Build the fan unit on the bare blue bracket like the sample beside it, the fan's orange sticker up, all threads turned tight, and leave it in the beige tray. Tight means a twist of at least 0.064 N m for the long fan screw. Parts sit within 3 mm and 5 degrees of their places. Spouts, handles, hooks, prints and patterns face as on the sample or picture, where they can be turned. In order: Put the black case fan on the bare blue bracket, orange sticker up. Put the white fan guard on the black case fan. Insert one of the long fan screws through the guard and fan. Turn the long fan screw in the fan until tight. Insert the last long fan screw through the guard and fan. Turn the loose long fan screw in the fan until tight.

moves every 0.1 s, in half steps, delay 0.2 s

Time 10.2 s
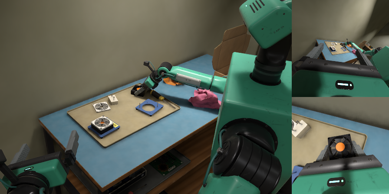C532 R499708597438575521531500595074e621672555 L453607372495507600594466507110e511677309

R501486498499502502500
R503472499501504503500
R503452499502506501500
R503434497500510500500
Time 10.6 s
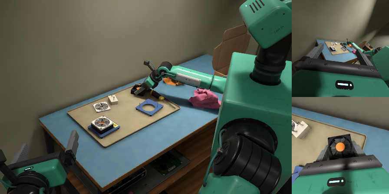C532 R499707597437575521532500595074e621671555 L453607372495507600594466507110e511677309

R509428480500514500500
R516436457500516500500
R523460431500516500500
R529484412500514500500
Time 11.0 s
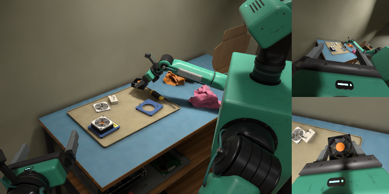C532 R500694595439575527540500592074e622669557 L453607372495507600594466507110e511677309

R532498403500514500500
R532498403500514500500
R532500405498514499500
R530502409498514499500
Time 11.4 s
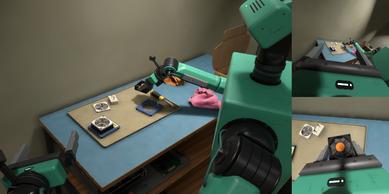C532 R507690577443575534550499587074e626673552 L453607372495507600594466507110e511677309

R523510425500512500500
R518518447500508500500
R511524470500504500500
R505524487
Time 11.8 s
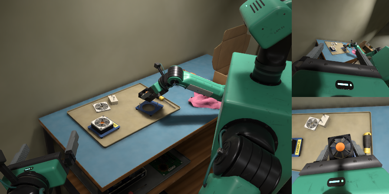C532 R512691559446575539558499581074e629680544 L453607372495507600594466507110e511677309

R502516496
hold
hold
hold
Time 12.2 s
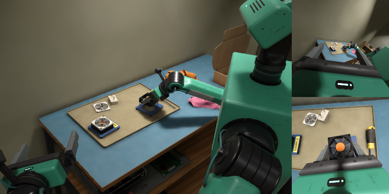C532 R513696557447575540559499581074e630683541 L453607372495507600594466507110e511677309

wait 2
R504502502
R504506502
R504508502
R502508501
R502510501
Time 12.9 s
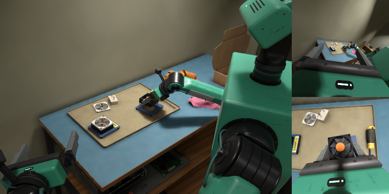C532 R513697557447575539559499581074e631683540 L453607372495507600594466507110e511677309

R502510501
R503508499500502500500
R503508499
R503508499
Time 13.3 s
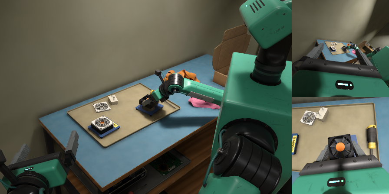C532 R513699557447575540559499581074e631683539 L453607372495507600594466507110e511677309

R502510501
R502510501e500496504
R503510499e503488514
R503510499e504480521
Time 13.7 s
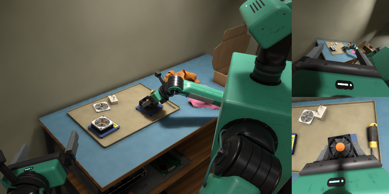C532 R513701557447575540560499580074e632684538 L453607372495507600594466507110e511677309

R503510499e504476526
R503508499e505470530
R503508499e503466534
R503508499e500462537
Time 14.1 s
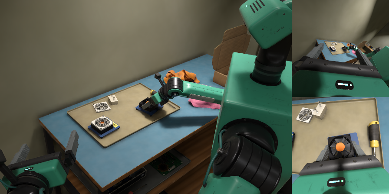C532 R513704557447575540560499580074e633680542 L453607372495507600594466507110e511677309

R502508501e498464536
R502504501e497476523
R503498499e498514488
Re498524480
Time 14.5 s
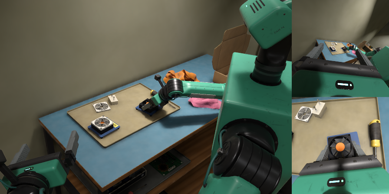C532 R513705557447575540560499580074e634672550 L453607372495507600594466507110e511677309

hold
hold
hold
hold
R502498501500500500513
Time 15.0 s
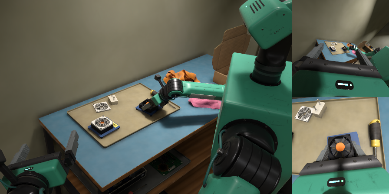C532 R513705557447575540559499580074e634674548 L453607372495507600594466507110e511677309

hold
hold
hold
hold
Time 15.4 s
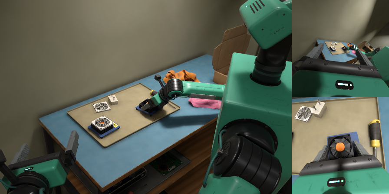C532 R514705557447575540559499580087e634674548 L453607372495507600594466507110e511677309

hold
R501486498
R501470498
R496448500
R487434501500496500500
R468446499500484500500
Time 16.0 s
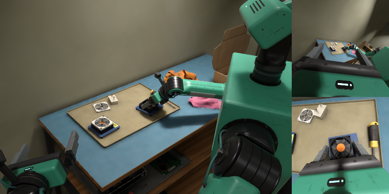C532 R513701557447575540560499580087e633674549 L453607372495507600594466507110e511677309

R452468499500470500503
R440486498500464500500
R434494498498462499500
R429498498497462501500
